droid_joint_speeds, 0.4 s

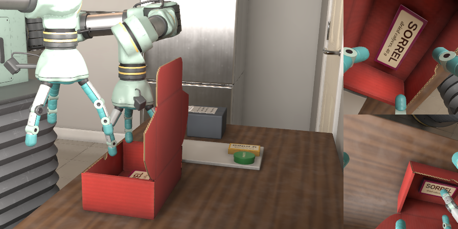R joints 108 29 -96 110 -108 106 136, 441 -98 963, 0 0 -100, 0 100 0, 142, tips 0 -82 147, 71 41 147, -71 41 147. L joints 98 27 -97 106 -117 101 -58, 467 89 882, 1 0 -100, -27 -96 0, 94, tips 0 55 146, 48 -28 146, -47 -27 146. Torso joints 279. Base. Camera 1022 -712 1205, -48 84 -25, 87 50 2

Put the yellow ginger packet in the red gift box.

[0.00, 0.00, 0.00, 0.00, 0.00, 0.00, 0.00, 0.00, 0.000, 0.000, 0.000, 0.000, 0.000, 0.000, 0.000, 0.000, 0.000, 0.19, 0.76, -0.12, 0.48, 0.05, 0.02, -0.58, 0.34, 0.000, 0.000, 0.000, 0.000, 0.000, 0.000, 0.000, 0.000, 0.000, 0.000, 0.000, 0.000, 0.000]
